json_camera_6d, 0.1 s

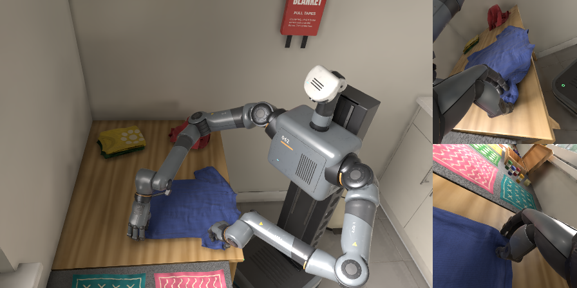R -286 347 1319, -7 76 64, -22 62 -76, 31, tips 16 22 123, 26 69 125, 6 69 125, -15 69 121. L 25 380 1317, -7 75 66, 49 60 -63, 29, tips 16 -23 123, 25 -68 125, 6 -69 124, -15 -69 121. Base. Camera 1156, 8 -76 -65
{"right": {"position": [-0.286, 0.347, 1.319], "rotation": [0.972, 0.198, -0.125, -0.223, 0.616, -0.755], "gripper": 0.031, "thumb": [0.016, 0.022, 0.123], "index": [0.026, 0.069, 0.125], "middle": [0.006, 0.069, 0.125], "ring": [-0.015, 0.069, 0.121]}, "left": {"position": [0.025, 0.380, 1.317], "rotation": [0.869, -0.276, 0.410, 0.489, 0.601, -0.633], "gripper": 0.029, "thumb": [0.016, -0.023, 0.123], "index": [0.025, -0.068, 0.125], "middle": [0.006, -0.069, 0.124], "ring": [-0.015, -0.069, 0.121]}, "base": [0.000, 0.000, 0.000]}

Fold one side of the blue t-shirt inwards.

{"right": {"position": [-0.286, 0.349, 1.324], "rotation": [0.972, 0.196, -0.127, -0.223, 0.616, -0.756], "gripper": 0.023, "thumb": [0.016, 0.026, 0.123], "index": [0.026, 0.064, 0.125], "middle": [0.006, 0.064, 0.125], "ring": [-0.015, 0.064, 0.121]}, "left": {"position": [0.023, 0.382, 1.320], "rotation": [0.869, -0.279, 0.408, 0.490, 0.594, -0.638], "gripper": 0.021, "thumb": [0.016, -0.027, 0.123], "index": [0.024, -0.062, 0.125], "middle": [0.006, -0.066, 0.124], "ring": [-0.015, -0.064, 0.121]}, "base": [0.000, 0.000, 0.000]}
